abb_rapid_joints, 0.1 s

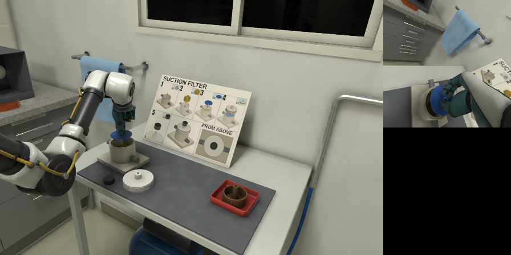R joints 31 9 93 24 -89 -20, 572 -241 140, 1 0 -100, 91 42 1, 9, tips 15 34 124, 24 58 125, 6 58 125, -10 42 56, -22 42 51. Torso joints 456. Base. Camera -234 -650 568, 89 17 -42, 20 -98 4
MoveAbsJ [30.7,9.2,93.4,23.7,-88.8,-20.1], vmax, fine, tool0;
g_MoveTo 8.9;
Set_thumb [15.0,34.2,124.0];
Set_index [24.2,58.1,125.3];
Set_middle [6.4,58.3,125.3];
Set_ring [-10.0,42.3,55.8];
Set_little [-21.8,41.6,50.7];
Set_torso [456.2];
Set_base [0.0,0.0,0.0];

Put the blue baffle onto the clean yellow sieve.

MoveAbsJ [29.2,8.8,91.4,23.4,-85.6,-21.1], vmax, fine, tool0;
g_MoveTo 0.0;
Set_thumb [16.1,44.9,120.3];
Set_index [22.8,52.7,123.5];
Set_middle [6.2,53.9,123.3];
Set_ring [-10.5,41.9,56.4];
Set_little [-21.1,40.8,51.4];
